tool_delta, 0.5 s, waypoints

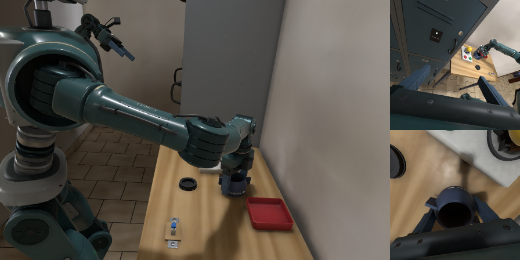R 163 509 749, 0 100 0, 69 0 72, 81. L -274 196 1193, 78 55 -28, -13 -29 -95, 110. Base. Camera 1386, 3 40 92, 100 -7 0

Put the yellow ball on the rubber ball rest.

R500500499500500500520 L500500500 B500500500
